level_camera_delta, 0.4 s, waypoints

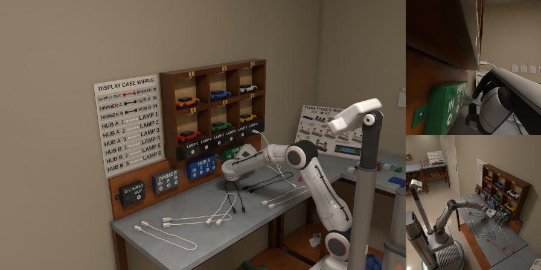R 203 742 1845, 7 57 82, 65 -65 39, 6, tips 24 48 154, 25 87 157, 9 63 98, -14 57 88, -31 56 81. Base. Camera 835, -1 31 95, 100 4 0

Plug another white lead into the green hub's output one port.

R526485402452480489501t500500500i500500500m500500506r500500505l501500504
